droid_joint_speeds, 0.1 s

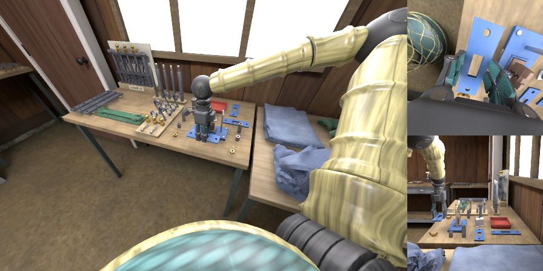R joints 138 48 45 126 -67 -69 11, 583 -209 76, 0 0 -100, 76 -65 0, 50. Torso joints 460. Base. Head -21 42. Camera 128 -31 514, 69 -27 -67, -37 -93 0

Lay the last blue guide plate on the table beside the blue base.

[-0.19, -0.02, -0.10, 0.05, -0.25, 0.20, 0.11, 0.68, 0.009, 0.000, 0.000, 0.00, 0.00, 0.00]
